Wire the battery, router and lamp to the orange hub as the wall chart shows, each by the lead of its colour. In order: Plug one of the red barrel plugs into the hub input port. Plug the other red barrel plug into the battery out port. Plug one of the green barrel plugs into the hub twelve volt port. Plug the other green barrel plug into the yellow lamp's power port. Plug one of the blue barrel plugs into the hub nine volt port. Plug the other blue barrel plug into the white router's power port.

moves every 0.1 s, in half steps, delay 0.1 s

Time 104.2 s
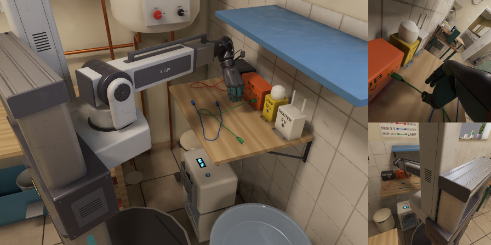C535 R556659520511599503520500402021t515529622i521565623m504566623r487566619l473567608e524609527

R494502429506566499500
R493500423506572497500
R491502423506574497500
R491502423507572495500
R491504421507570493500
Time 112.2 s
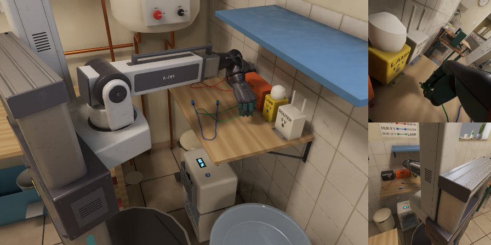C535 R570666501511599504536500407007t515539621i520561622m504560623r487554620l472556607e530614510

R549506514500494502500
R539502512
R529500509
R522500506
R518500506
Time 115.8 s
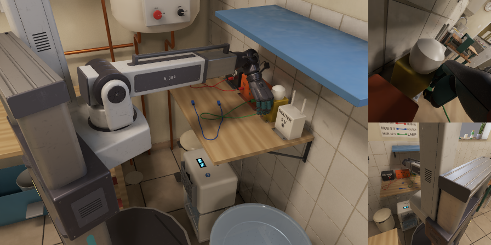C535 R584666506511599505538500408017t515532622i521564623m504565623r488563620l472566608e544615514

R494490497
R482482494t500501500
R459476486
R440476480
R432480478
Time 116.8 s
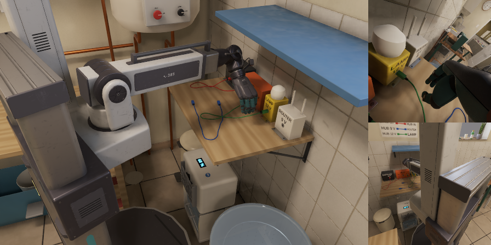C535 R564659499511599505538500408020t515530622i521565623m504566623r488566620l473567608e524609507

hold
hold
hold
B497498500
B490490500
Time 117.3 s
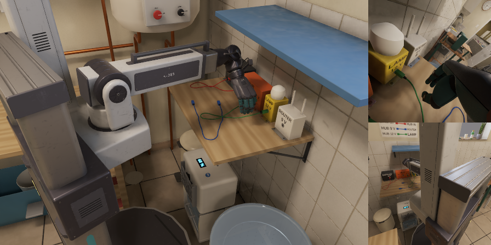C535 R564660499511599504538500408020t515530622i521565623m504566623r488566620l473567608e524609507

B480480500
B471472500
B465467500
B464465500
B466467500
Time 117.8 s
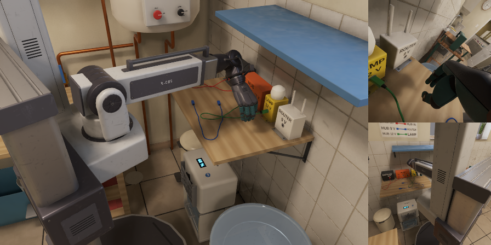C535 R561659478511599505538500408020t515530622i521565623m504566623r488566620l473567608e522609486

R502500502 B472473500
B481481500
B491491500
hold
hold
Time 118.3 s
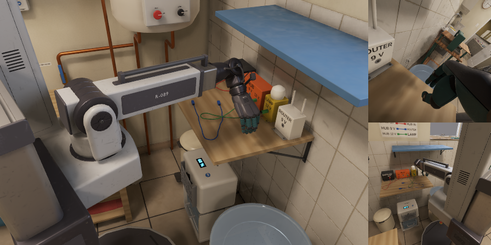C535 R560659466510599505538500408020t515530622i521565623m504566623r488566620l473567608e521609475

hold
hold
hold
hold
hold
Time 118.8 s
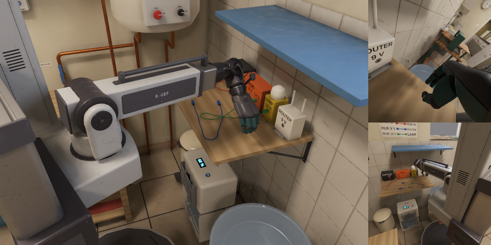C535 R560659467511599505538500408020t515530622i521565623m504566623r488566620l473567608e520609474

R496500522500486500500
R488500545500470500500
R480502568500456500500
R476502584502444500500
R476502592502438500500
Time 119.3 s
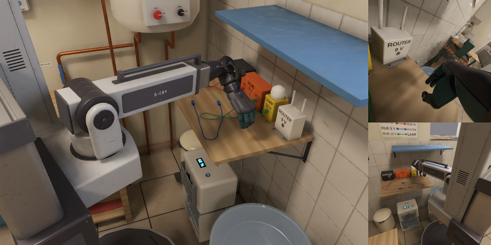C535 R555660482508599508568500427020t515530622i521565623m504566623r488566620l473567608e512609479

R474502592502438498500
R473502594502438498500
R473502594504438500500
R475504594504438502500
R475506596502440500500
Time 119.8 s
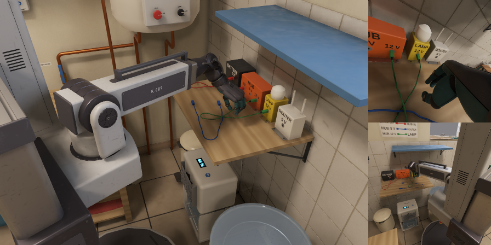C535 R548660505504599512595500469020t515530622i521565623m504566623r488566620l473567608e502609486

R473508598502442500500
R473510598504446500500
R476516588504460502500
R479522576504476502500
R485522557502488500500
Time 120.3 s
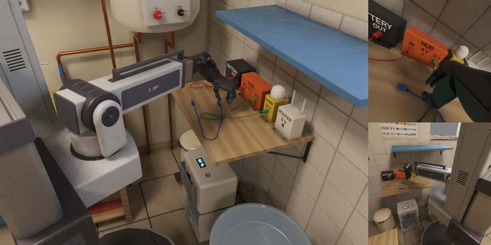C535 R541663529499599513600500508020t515530622i521565623m504566623r488566620l473567608e499612497

R491516537502496500500
R496510518
hold
hold
hold
hold
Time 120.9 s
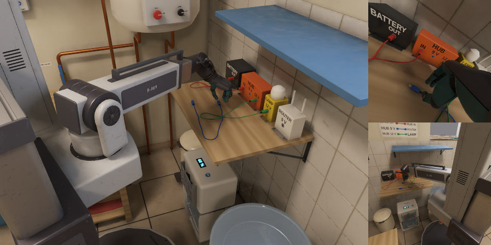C535 R539666534499599514600500510020t515530622i521565623m504566623r488566620l473567608e498614500

R501508512
R498518522500498500500
R498530522
R501536516500498500500
R501532508
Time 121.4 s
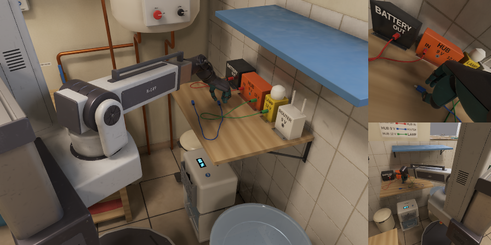C535 R539671538499599513599500511020t515530622i521565623m504566623r488566620l473567608e498619504

R502524502
R502516500
R502512498
R502508498
hold
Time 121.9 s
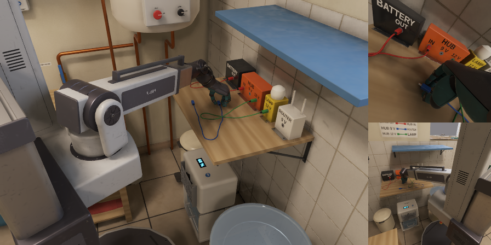C535 R539675538499599514599500511020t515530622i521565623m504565622r488566620l473567608e498622505

hold
R500502498t500503500i500497500m500498501r500496500l500502500
R500500498t500505500i500495499m500496500r500494500l500501500
Rr500494500
R502504500t500504500m500495500r500494500
Rt500504500m500496500r500494500
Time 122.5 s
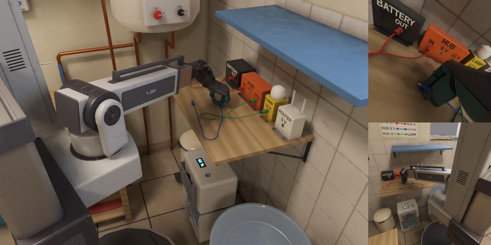C535 R539675538499599514599500511011t515534622i521560622m504561623r488559620l473568608e498622505

Rt500499500i500504501m500496500r500494500
Rt500501500m500499500r500497500l500505500
Rt501512496i500497500m500497499r500502500l500504500
Rt503523490i500489497m500494497
Rt504529485i499484495m500491496l500501500
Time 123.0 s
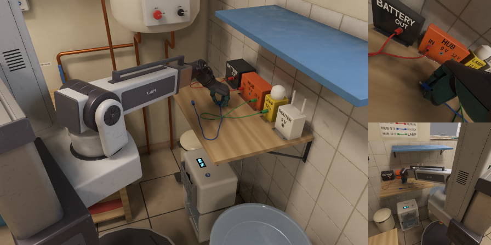C535 R539675538499599514599500511007t516539621i521562623m504560623r488556620l473572608e498622505

R502500498l500501500
R502494498
R502482500500504500500t503525487
R502470500500512500500
R504460498500524500500
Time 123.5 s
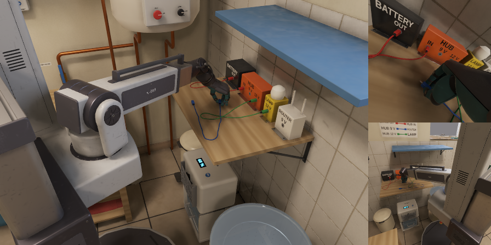C535 R539672538499599514600500507006t516540621i520563623m504560623r488557620l473573608e498619505

R508454499500538500500
R512464499500552500500
R518478498500562500500
R520490498500566500500
R522496498500566500500
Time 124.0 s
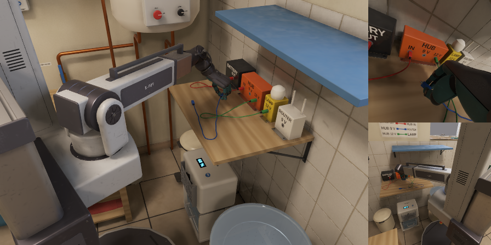C535 R542664538505599513592501461006t516540621i520563623m504560623r488557620l473573608e499613517

R522500498498566500500
R522500498498568500500
R524502498498568500500
R524502496500566500500
R520502498500556500500
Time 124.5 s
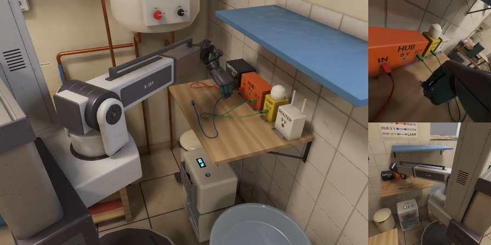C535 R548664537512599508549501413006t516541621i520563623m504561623r488557620l473573608e510613533

R516502497498544500500
R512502499498530500500t502524487m501490496
R508502499500518500500
R504500498500508502500
R502500498
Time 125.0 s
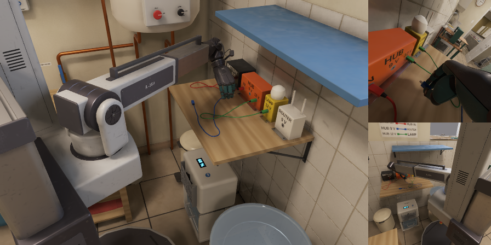C535 R550664537513599504531500405006t516541621i520563623m504561623r488557620l473573608e517614539

hold
R502500498500500500500
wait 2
R502500500
hold
R504500500
R514502503500496502500
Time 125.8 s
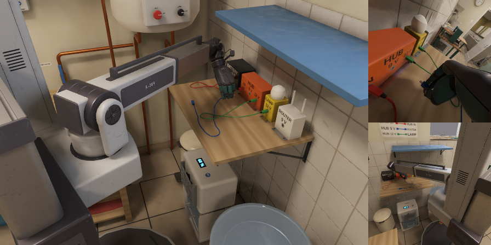C535 R550664537513599504531500405006t516541620i520563623m504561623r488557620l473573608e518614539

R528506507500492504500
R543510512500488504500
R553510517499486506500
R553508517500488504500
R547504514500492502500
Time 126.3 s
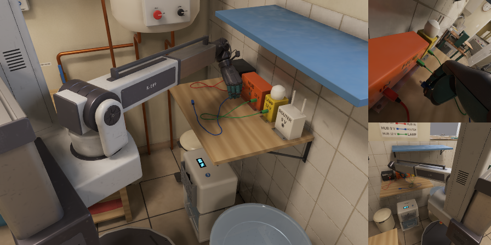C535 R560666540509600504540501408006t516541620i520563623m504561623r488557620l473573608e527615542

R537502509
R530500507500498500500
R522500506
R518500504
R516500503t502523488m500489495
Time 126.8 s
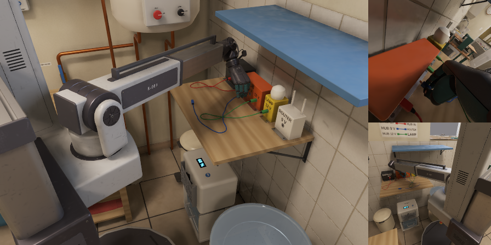C535 R567666543508600504542500409006t516541620i520563623m504561623r488557620l473573608e533615544

R516498503
R514498503
R510500501
R508500501
hold
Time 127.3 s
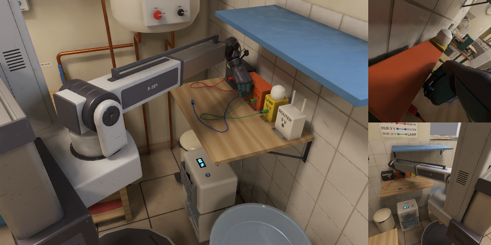C535 R569666543508600504542500409006t515541620i520563623m503561623r488557620l473573608e535615545

hold
hold
R510502501
R516502503
R518502504
R518502504
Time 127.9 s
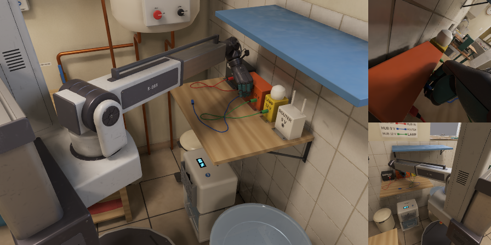C535 R570666543508600504542500409006t514541620i519563623m503561623r488557620l473573608e537615545

R520502506t505524487m502490496r500499500
R520502506
Rr500496498
hold
hold
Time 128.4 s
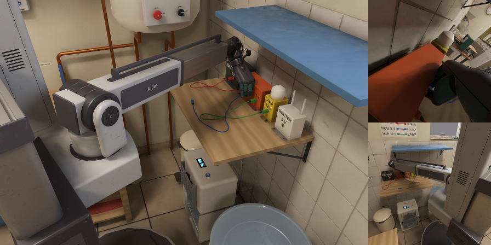C535 R572666544508600504542500409006t512541620i519563623m504562623r487556619l472573608e538616546

R508502503
R504502500
R500502500
R498502500
hold
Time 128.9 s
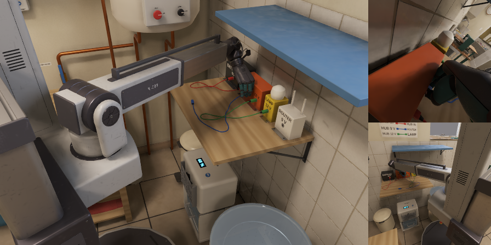C535 R571666544509600504542500409006t514541620i520563623m504562623r487555619l472573608e537615545

Rr501498499
R504502498t504516492i500488497m500492497r501501500l500499500
Rt502501498i501496499m500499498r500506501l500497500
R504502500t501491501i501501500m500503499r500510501l500496500
Rt501490502i501502501m500504500l500496500
Rt501490502r500505500l500497500
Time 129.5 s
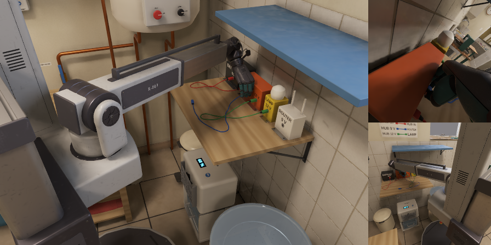C535 R571667544508600504542500409013t515536620i521564623m504563622r488563620l472570608e537616546

R502498498t500495501i500501500
R494490497t500499500
R483482492
R459478486
R440476478i500499500
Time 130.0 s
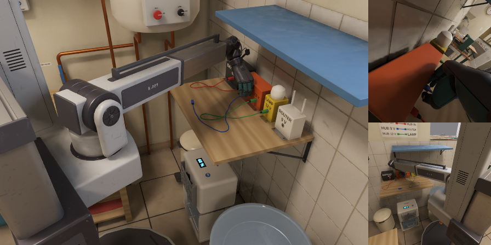C535 R569664543508600504542500409021t515530622i521566623m504566623r488566620l472567608e533613544

R432478476
R436484478
R449490483
R465494489
R482496494
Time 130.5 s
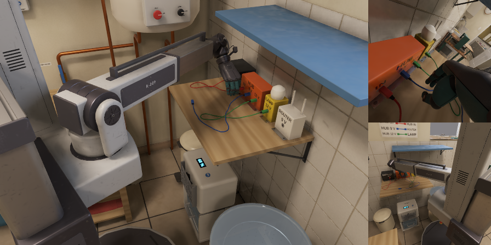C535 R553660538509600505542500409020t515530622i521565623m504566623r488566620l472567608e519609538

hold
hold
hold
hold
R488500497500486500500
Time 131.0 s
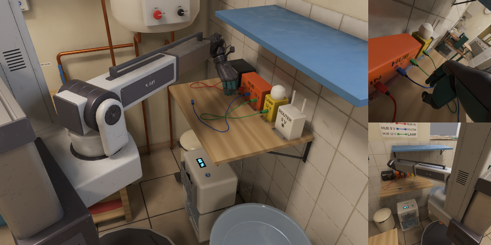C535 R551660538508600504542500409020t515530622i521565623m504566623r488566620l472567608e518609538

R472500497500468500500
R456500496500450498500
R446500497502438498500
R440500497502432498500
R438500496502430498500m500499500
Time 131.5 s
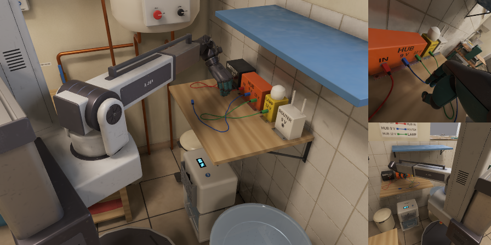C535 R541660537507599508574500432020t515530622i521565623m504566623r488566620l472567608e500609526

R438502496502430500500
R436502498504432500500
R432506498504434500500
R428510496504438500500
R428516497504454502500
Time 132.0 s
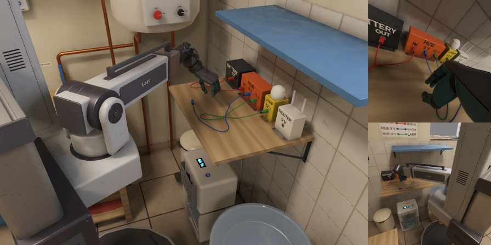C535 R523661537502599512599499488020t515530622i521565623m504565623r488566620l472567608e481610506

R434522498502472502500
R450522499
R466516499500496500500
R484508499
hold
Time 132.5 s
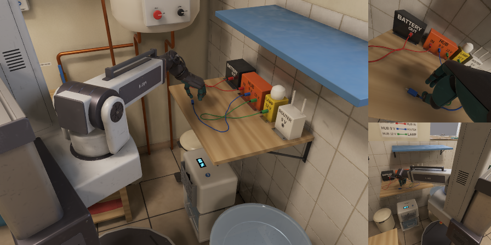C535 R509665537500599513600499506020t515530622i521565623m504565623r488566620l472567608e472614501

hold
R504500500
hold
hold
R499508512
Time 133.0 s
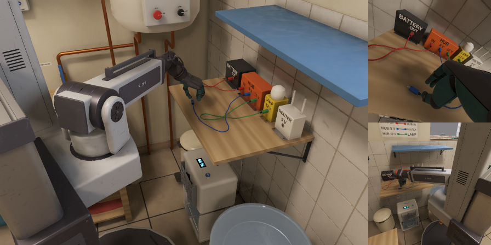C535 R509665537500599513600500506020t515530622i521565623m504565623r488566620l472567608e472614502

R494518524
R494530524
R496538518
R499534508
R500524502
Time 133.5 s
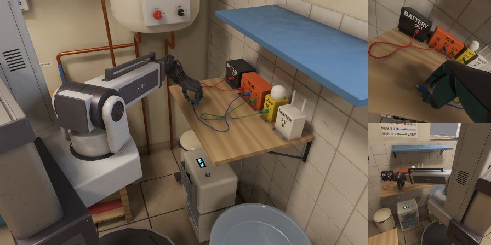C535 R507673542500599513600500506020t515530622i521565623m504565623r488566620l472567608e471620506

R502518498
R502512500
hold
R502504500m500501500
hold
Rm499501500
hold
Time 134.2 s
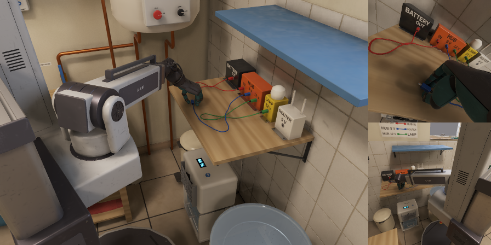C535 R507675542500599513600499506020t515530622i521565623m504565622r488566620l472567608e471622507

hold
R502502498t500503500i500495499m500498501r500496500l500496500
R502500498t500505500i500493499m500497501r500495500l500495500
Ri500495499m500496500r500495500l500494500
R502504498t500504500m500495500r500495500l500494500
Rt500499500i500497499m500495500r500495500l500494500
Ri500501500m500495500r500495500l500494499
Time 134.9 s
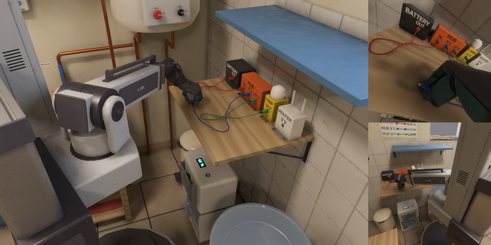C535 R507675541500599513600499506011t515534622i521560622m504561623r488559620l472560608e471621506

R502504500m500495500r500495500l500495499
Ri500505501m500494500r500495500
Rt500502500m500498500r500498500l500501500
Rt501513496i500498499m500497498r500502500l500503501
R500502500t503524490i500490497m501495496
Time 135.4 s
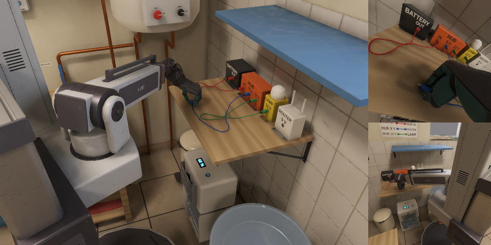C535 R507675541500599513600499506010t515534622i521562623m504557623r488553620l472556607e471621507

R500494500502502502500t503528486i499486495m501491495
R502482500502506502500t502524488i499486496m501489495
R504470496500512502500i499485496
R513454487500520500500t501522490m501488495
R524444474500528500500
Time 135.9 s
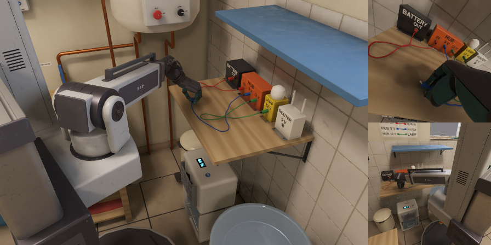C535 R508669541500599514600500498006t516538620i520561622m504558623r488555620l472557608e471616507

R547450452500536500500t501520491i500487496m501489495
R564464432500540500500t502523489i500486495m500488494
R573478420500540500500
R574486416498540500500i499486496
R574494416498542500500t501523489
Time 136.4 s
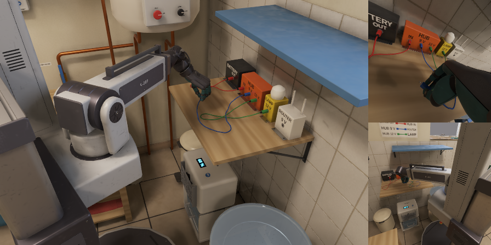C535 R521660526504599514595501468006t516538621i521561622m503558623r488555620l472557608e482609501

R574498414498544498500
R574500414498544498500
R572500414498546500500
R572502416498546500500
R572504416498546500500
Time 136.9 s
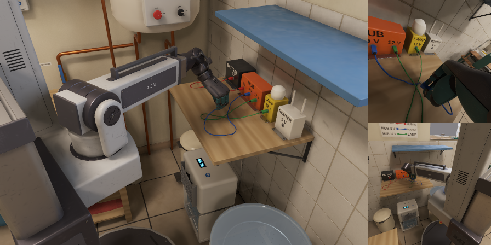C535 R542659501509599511572501430006t516538621i520561622m503558623r488555620l472557608e499609493

R574506416498546500500
R574506416498546498500
R574508416498544498500
R573510420498540500500
R568514436498530500500t500522489
